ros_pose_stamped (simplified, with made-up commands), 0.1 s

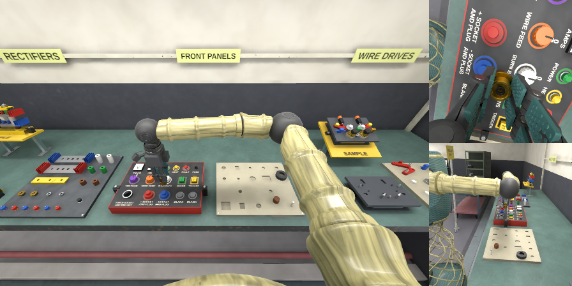R 645 106 946, 0 -1 -100, 98 -21 0, 25. Base. Head -12 38. Camera 122 -18 1501, 77 -16 -61, -21 -98 0
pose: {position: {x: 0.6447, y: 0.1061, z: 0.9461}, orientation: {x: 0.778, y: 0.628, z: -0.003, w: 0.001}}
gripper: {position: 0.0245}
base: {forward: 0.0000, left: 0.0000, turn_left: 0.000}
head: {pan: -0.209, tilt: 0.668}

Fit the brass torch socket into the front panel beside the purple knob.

pose: {position: {x: 0.6449, y: 0.1587, z: 0.9506}, orientation: {x: 0.778, y: 0.628, z: -0.001, w: 0.000}}
gripper: {position: 0.0001}
base: {forward: 0.0000, left: -0.0003, turn_left: 0.000}
head: {pan: -0.208, tilt: 0.668}
